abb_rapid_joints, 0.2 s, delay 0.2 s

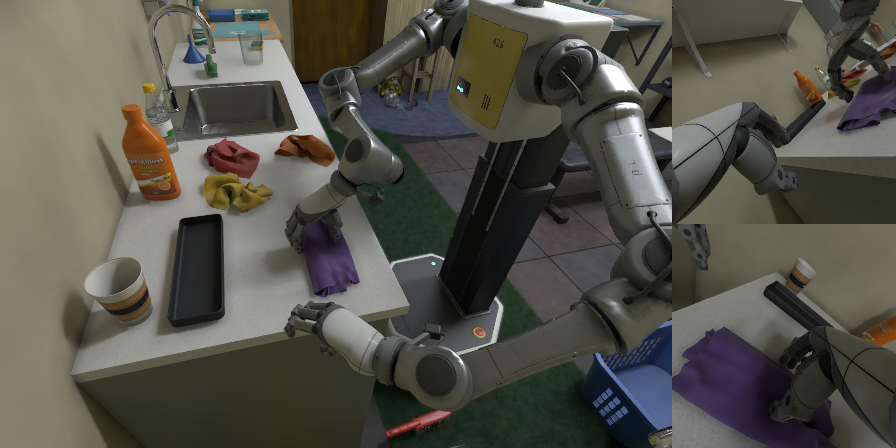R joints 70 4 -81 87 30 -90 99, 595 197 942, 0 0 -100, 100 -2 0, 63, tips 12 12 134, 25 90 135, 6 91 135, -12 92 132. L joints 23 70 -48 74 -1 40 63, 657 433 957, 43 -44 -79, -55 57 -62, 50, tips 13 -18 134, 25 -84 136, 7 -83 135, -11 -84 131. Torso joints 792. Base. Camera 727 755 1505, -23 -72 -66, -96 28 3
T_ROB_R: MoveAbsJ [69.9,3.9,-80.6,86.8,30.3,-90.5,98.7], vmax, fine, tool0;
T_ROB_R: g_MoveTo 62.6;
T_ROB_R: Set_thumb [12.2,11.7,134.1];
T_ROB_R: Set_index [24.9,90.4,135.2];
T_ROB_R: Set_middle [6.3,90.5,135.0];
T_ROB_R: Set_ring [-11.6,91.6,131.7];
T_ROB_L: MoveAbsJ [23.2,69.7,-48.3,74.2,-0.8,39.6,63.5], vmax, fine, tool0;
T_ROB_L: g_MoveTo 49.6;
T_ROB_L: Set_thumb [13.2,-17.9,134.2];
T_ROB_L: Set_index [24.5,-84.0,135.8];
T_ROB_L: Set_middle [6.8,-83.4,135.5];
T_ROB_L: Set_ring [-11.3,-83.8,131.3];
Set_torso [791.9];
Set_base [0.0,0.0,0.0];

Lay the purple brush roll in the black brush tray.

T_ROB_R: MoveAbsJ [69.1,3.6,-81.0,86.0,29.5,-89.8,99.3], vmax, fine, tool0;
T_ROB_R: g_MoveTo 63.0;
T_ROB_R: Set_thumb [12.4,11.5,134.0];
T_ROB_R: Set_index [24.8,90.6,135.2];
T_ROB_R: Set_middle [6.3,90.5,135.4];
T_ROB_R: Set_ring [-11.7,91.4,131.7];
T_ROB_L: Set_thumb [13.5,-18.0,134.2];
T_ROB_L: Set_middle [6.8,-83.3,135.4];
T_ROB_L: Set_ring [-11.2,-83.9,131.3];
Set_base [0.1,0.0,0.0];
